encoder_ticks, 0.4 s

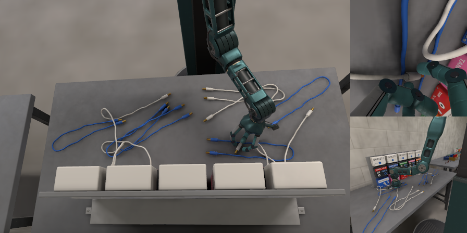R joints -27 9 77 2 -87 60, 463 108 771, 51 -34 -79, 65 -44 61, 34, tips 0 29 106, 20 12 153, -20 12 152. Torso joints 745. Base. Camera 685 -52 1799, -33 -10 -94, 2 99 -11
1746,2153,2927,2070,1053,2736,34,0,29,106,20,12,153,-20,12,152,745,0,0,2048

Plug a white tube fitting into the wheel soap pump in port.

1749,2150,2926,2071,1057,2733,34,0,29,106,21,11,153,-20,12,152,745,0,0,2048
